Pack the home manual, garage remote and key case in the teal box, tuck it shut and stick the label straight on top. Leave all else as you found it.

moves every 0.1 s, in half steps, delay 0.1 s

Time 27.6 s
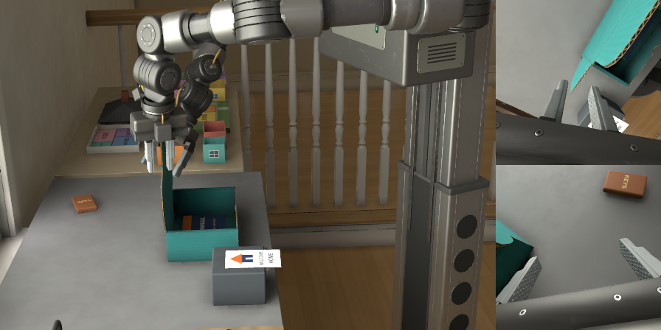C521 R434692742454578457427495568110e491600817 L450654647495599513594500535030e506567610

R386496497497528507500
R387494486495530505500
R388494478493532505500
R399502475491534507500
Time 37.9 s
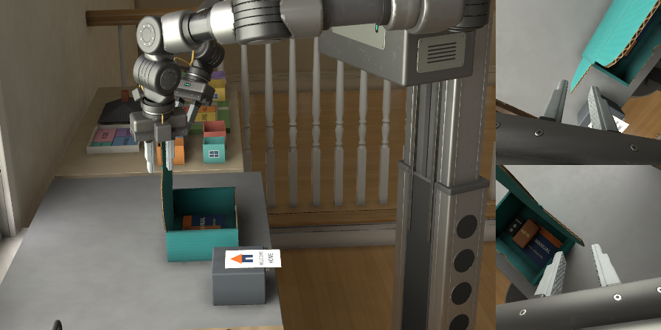C521 R451662732465582455421500561038e489584822 L450655647495599513594500535030e506567610

R488530486500500502500e487522484 L500540502
R483538480e485528482 L500550502
R485538480500500502497e485528480 L498548502500498500497
R487530484e489526483 L499538504
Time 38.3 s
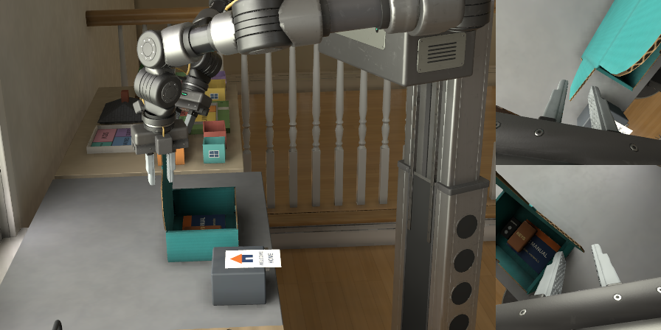C521 R449669728465582455421500561038e487588819 L450663647495599513594500535030e506572612

R490518489 L500524502
hold
hold
hold
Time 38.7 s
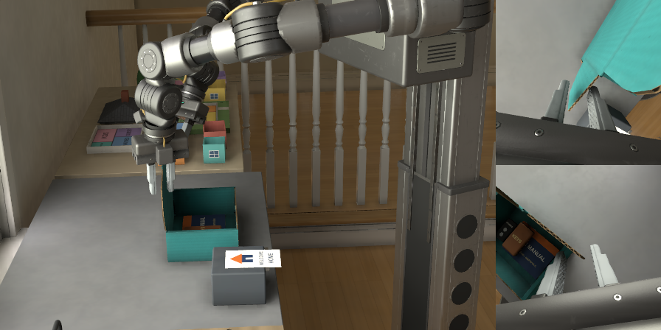C521 R447672726465582455421499561035e485592816 L450667648495599513594500535027e506576614

R502500500500500500479 L500500500500500500473
hold
hold
hold
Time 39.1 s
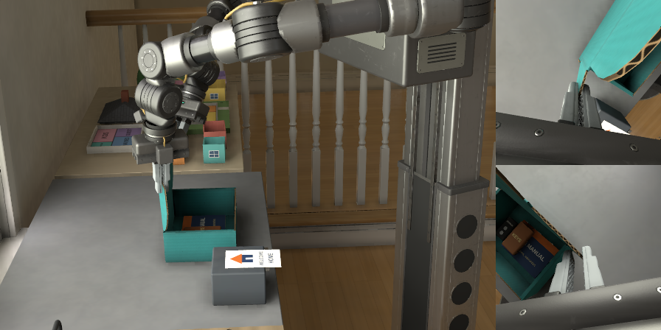C521 R447672727465582455421499561014e486592816 L450667648495599514594500535002e506576614

R508498497500506500500 L504500499
R521498491500514500500 L514500502498498500500
R528498486498524500500 L521500505498488500500
R526500482498530500500 L521500507498474500500
